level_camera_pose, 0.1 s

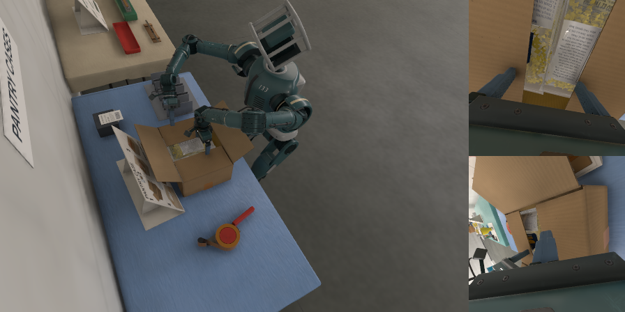R -194 1042 926, 13 72 -68, -34 68 66, 0. L -40 1087 848, 0 100 0, -45 0 89, 110. Base. Camera 1240, 9 81 58, 99 -11 0
R451760482513572432466568566000 L490772462500600500455500589110 B500500500

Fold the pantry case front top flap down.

R444755486513571431470569565000
